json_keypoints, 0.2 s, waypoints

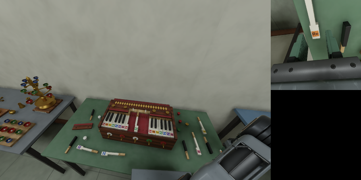R 313 -423 69, 0 0 -100, 8 100 0, 40. Base. Camera 26 170 792, 78 4 -62, 5 -100 0
{"arm": {"points": [313.3, -422.9, 189.2, 310.7, -453.1, 69.3, 315.3, -393.1, 69.2]}, "base": [0.0, 0.0, 0.000]}

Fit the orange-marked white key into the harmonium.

{"arm": {"points": [312.6, -429.1, 186.4, 309.2, -460.2, 66.7, 315.6, -400.3, 66.1]}, "base": [0.1, 0.0, 0.000]}
